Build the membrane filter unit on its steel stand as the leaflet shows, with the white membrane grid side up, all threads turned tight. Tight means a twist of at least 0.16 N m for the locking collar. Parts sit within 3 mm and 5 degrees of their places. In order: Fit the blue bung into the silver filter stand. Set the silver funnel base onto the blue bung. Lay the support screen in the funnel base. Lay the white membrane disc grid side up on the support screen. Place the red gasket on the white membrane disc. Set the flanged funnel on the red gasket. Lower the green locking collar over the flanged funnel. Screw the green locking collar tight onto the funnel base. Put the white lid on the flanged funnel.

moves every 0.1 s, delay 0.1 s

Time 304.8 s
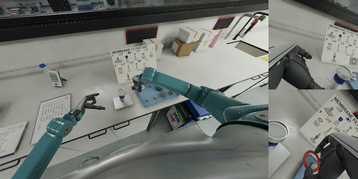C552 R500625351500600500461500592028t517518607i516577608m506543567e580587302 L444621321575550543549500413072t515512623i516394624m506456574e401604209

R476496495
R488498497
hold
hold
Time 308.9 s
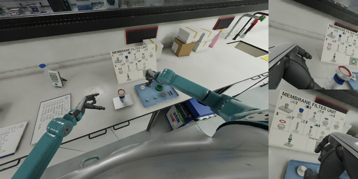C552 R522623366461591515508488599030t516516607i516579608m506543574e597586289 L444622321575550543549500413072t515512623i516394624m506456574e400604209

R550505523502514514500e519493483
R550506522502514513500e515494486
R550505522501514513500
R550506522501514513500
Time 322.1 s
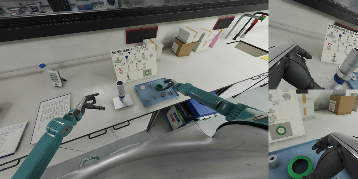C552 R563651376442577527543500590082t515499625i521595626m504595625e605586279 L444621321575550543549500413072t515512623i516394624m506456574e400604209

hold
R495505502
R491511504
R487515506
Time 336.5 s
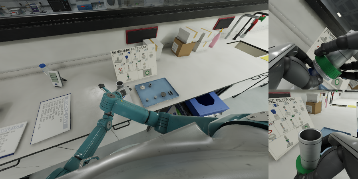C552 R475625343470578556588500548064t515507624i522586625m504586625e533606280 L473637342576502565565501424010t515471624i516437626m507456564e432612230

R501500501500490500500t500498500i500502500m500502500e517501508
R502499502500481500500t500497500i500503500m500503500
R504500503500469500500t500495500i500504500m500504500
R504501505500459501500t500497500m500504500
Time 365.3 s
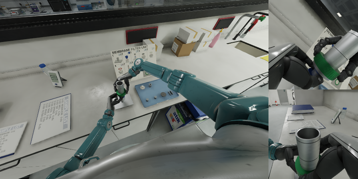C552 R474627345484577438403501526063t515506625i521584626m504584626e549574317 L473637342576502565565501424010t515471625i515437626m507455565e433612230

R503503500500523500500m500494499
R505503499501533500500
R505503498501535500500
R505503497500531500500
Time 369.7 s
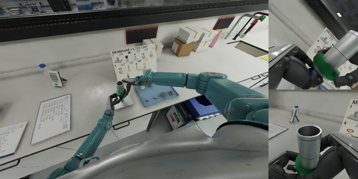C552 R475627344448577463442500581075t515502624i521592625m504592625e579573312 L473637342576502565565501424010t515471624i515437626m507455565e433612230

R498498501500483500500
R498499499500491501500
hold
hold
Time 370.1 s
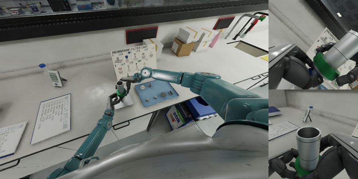C552 R475627344456577454427500569075t515502624i521592625m504592625e574574313 L473637342576502565565501424010t515471624i515437626m507455565e433612230

hold
Rt500506500i500495500m500495500
hold
Rt500506500i500495500m500495500
Rt500501500i500495500m500495500
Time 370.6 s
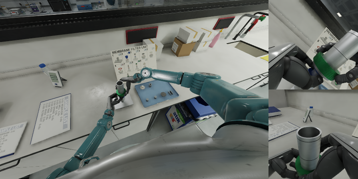C552 R475627344456577454427499569067t515506624i521587625m504588625e574575313 L473637342576502565565501424010t515471624i515437626m507455565e432612230

Ri500495500m500495500
Ri500499500m500495500
Rt500505500i500498500m500500499
Rt500511500i500495500m500499500
Rt501516500i500492500m500497500
Rm500496500
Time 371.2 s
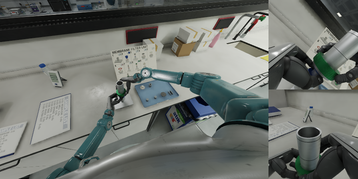C552 R475627344456577454427500569063t515507624i521585625m504585625e574575313 L473637342576502565565501424010t515471625i515437626m507455565e432612230

R501501501500505499500t501515499i500490499m500495499
R501502500500513499500
R502503499500519500500m500495499
R502502497500520500500t500515499i499492500
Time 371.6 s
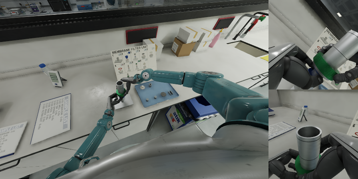C552 R475627345451577460436500577062t516507624i522584625m504584625e576573314 L473637342576502565565501424010t515471624i515437626m507455565e433612230

R501502496500520500500
R501502497500520500500e506532477
R501503497500524500500e501545467
R501503496500532500500
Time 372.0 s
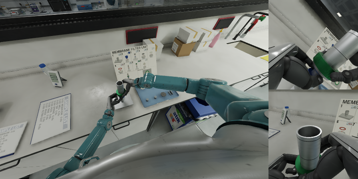C552 R475627344441577475461500592062t515508624i521584625m504584625e580578309 L473637342576502565565501424010t515471624i515436626m507455565e432612230

R501503496500539500500
R500503496500543500500
R500503496500544500500
R500503495500545500500
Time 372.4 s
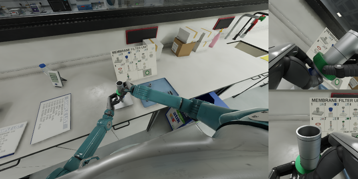C552 R475627344437577510515500599062t515508624i521584625m504585625e573598293 L473637342576502565565501424010t515471624i515436626m507455565e432612230

R499503495500545499500e441520477
R498503496500544499500e437509485
R497502497500541499500e438502488
R497502496500534499500
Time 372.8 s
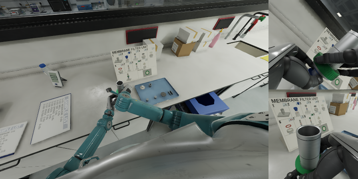C552 R475627343454577545570500571062t515508624i521584625m504584625e550607283 L473637342576502565565501424010t515470624i515436626m507455565e432612230

R498502497500524499500e464494497 Li501508498
R500502499499513499500
hold
hold
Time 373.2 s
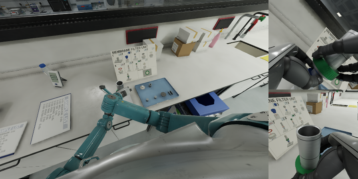C552 R475627343469577556588500548062t515508624i521584625m504584625e535606281 L473637342576502564564501424010t515470624i515436626m507455565e432612230

R501501500t500509500i500494500m500497500 Lt501497499i501505499
Rt500502500i500499500m500499500 Lt500499500i500501500
R501501501500500500500t500499500i500501500m500501500 Lt500501500i500499500
Rt500499500i500502500m500502500 Lt500501500i500499500
Rt500499500i500502500m500502500 Lt500502500i500498500
R500500500500499500500t500498500i500503500m500503500 Lt500503500i500497500
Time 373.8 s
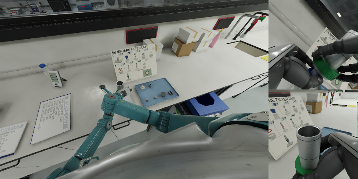C552 R475627343469577556588500548066t515505624i521586626m504586625e535606281 L473637342576502565565501424012t515472624i515434626m507455565e432612230

R501500501500492500500t500495500i500505500m500505500 Lt500507500i500493500m500500502
R502500501500483500500t500496500m500505500 Lt500512500i500489499
R503500502500473500500t500498500e542502510 Lt500515500i500486499m500501506
R503500503500465500500 Lt500517500i500484500m500501507
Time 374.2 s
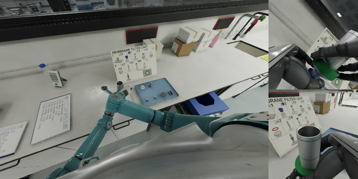C552 R475627343461577550578500562075t515501624i522591626m504591625e540606282 L473637342576502565565501424026t515481625i515425626m507455567e433612230

R503499504500461500500t500501500i500501500 Li500488500
R502499504499461501500e556485520
R501498504500468501500e545482520 Lm499500502
R501498503500477501500e531484515
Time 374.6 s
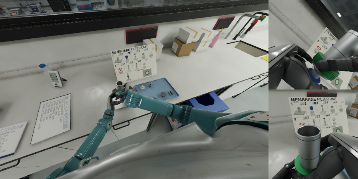C552 R475627344441577523535500594075t515502624i522592626m504592625e562604288 L473637342576502565565501424046t515495625i515411626m507456573e432612230

R500499501500487501500
L500499500
L500496500
L499492500500499499500
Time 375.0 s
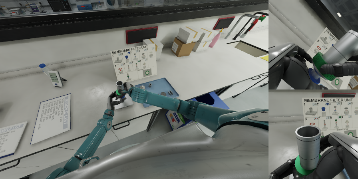C552 R475627343437577513520500598075t515502624i522592626m504592625e571599292 L473636342576502565565501424047t515496625i515411625m506457574e433612230

L499490500
L500490501
L500493501
R500500501
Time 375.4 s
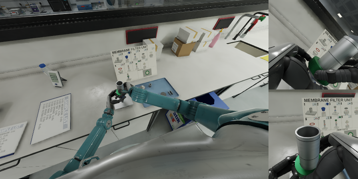C552 R475627344437577513520500598075t515502624i522592626m504592625e571599292 L473632343576502565565500424047t515496625i515411625m506457574e434613228

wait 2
Rt500504500i500498500m500497500 Lt500498500i500502500
Rt500506500i500496500m500495500 Lt500496500i500504500
Rt500506500i500496500m500495500 Li500505500
Rt500501500i500496500m500495500 Lt500501500i500505500
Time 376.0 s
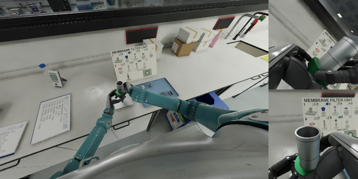C552 R476627344437577513520500598070t515504624i522590626m504589625e571599292 L473632343576502565565500424045t515495624i515413625m506457574e434613228

Ri500496500m500495500 Lt500499500i500501500
Ri500496500m500495500 Lt501490500i501509500m500500498
Ri500496500m500495500 Lt501480499i501517499m501500497
Rt500502500i499500500m501500500 Lt502474497i502523497m501500497
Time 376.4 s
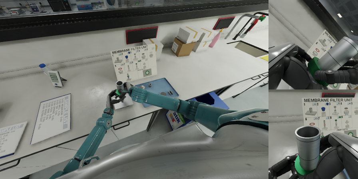C552 R476627344437577513520500598065t515504624i522585626m504584625e571599292 L473632343576502565565500424043t515494624i515416626m506456573e434613228

Rt500512501i499495500m500498500 Lm500500497
Rt501522499i499489499m500495499 Lt504474496i503524496m500500497
R500500499500501500500t501527497i500485498m500492498 Li503524495m500500497
R501502499500506500500i500484498 Lm500500497
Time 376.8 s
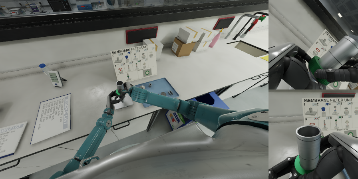C552 R475627344437577513520500598062t516507625i521584626m504584625e571599292 L473633343576502565565500424034t513487624i515421625m506456570e434613228

R500503498500513500500m500491498 Lm500500497
R499504497500521499500
R499504497500527499500e464515485 Li502524495m500500497
R499505496499530500500e459512485
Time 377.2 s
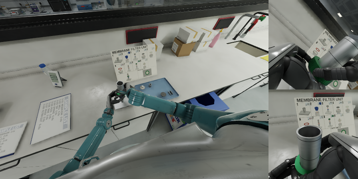C552 R475627343440577523536500593061t514507624i522583625m505583625e564603289 L473633343576502565565500424033t512487624i515421625m506456566e433613228

R499505497500531500500e455509485 L500498500
R498505498500532499500t505525497m500491499e452505486 Lt506476496m500499498
R498505498500531498500
R498504498500526499500
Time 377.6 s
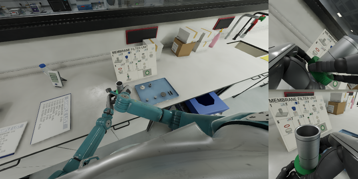C552 R475628343454576546571501570060t512508624i523583625m504583625e547607283 L473633343576502564564500424033t512486624i514420625m506456564e433613228

R499504498500519499500
R500504500500511499500t508525498
hold
Lt507477496
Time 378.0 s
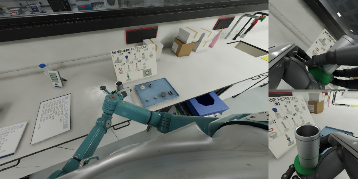C552 R475628342468577556586500550060t511508624i523583625m504583625e535606280 L473633343577502564564500423033t512486624i514420625m506455563e432613228

Rt510525498
Rt508519499i498488499m500494499 Lt506483498i503519497
R501502501t502506500i499496500m500498500 Lt502494500i501506500
R501500501t499500500i500501500m500501500 Lt500501500i500499500
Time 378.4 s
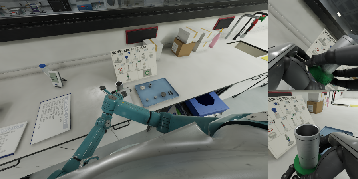C552 R475628342468577556587500550060t512508624i523583625m504583625e535606280 L473633343577502564564500423033t512486624i514420625m506455563e432613228

Rt499499500i500501500m500501500 Lt500501500i500499500
R500500501500502500500t500499500i500502500m500502500 Lt501501500i501498500
Rt500499500i500503500m500503500 L499500499t501502500i501498500
R500500501500499500500t501496500i500506500m500506500 L498500498t502505500i501495500m500500502
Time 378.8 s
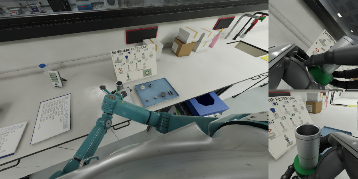C552 R475628343469577556588500548065t511505624i523585625m504584625e535606280 L473632343576502565565500424037t511488624i513418625m506455563e433613228

R501499501500491500500t503495500i499506500m500507500 L496500496t504512500i502488500m500501506
R502498501500482500500t504496501 L492501492t505512500i502489499
R502498501500477500500t503500501i498502500e536502510 L484502485t505510500i501495500m500500506
R501498502500478500500 L476500479t501501500i500501500m500500506
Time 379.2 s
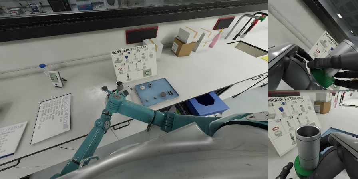C552 R475627343460577550578500563077t514500624i522591625m504591625e540607281 L470632340576502565565500424054t515500624i515406625m506456568e432613226

R500499501500486500500 L470496474497502504500t500497500
R500499500 L467491473494504508500m500500503
L470487476492506511500
L475485481491507513500
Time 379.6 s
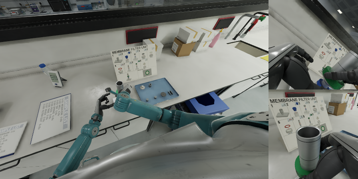C552 R475627343452577543566500575076t515501625i521592625m504592625e550607284 L457630330577512562563501422052t515499624i515408625m506456574e422613214

L479485485490507514500
L481485486490506514500
L483486487490506514500
L485487488491506512500
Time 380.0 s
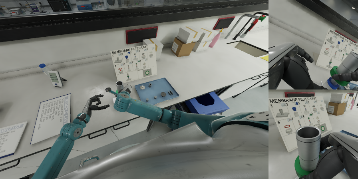C552 R475627343452577543567500575076t515501625i521592625m504592625e549607284 L449624323578536551555501416051t515498624i515408625m506456574e411609207

L488490492494505509500e475488501
L492493495496503506500e482491502
L496496497
L499499499499501501500
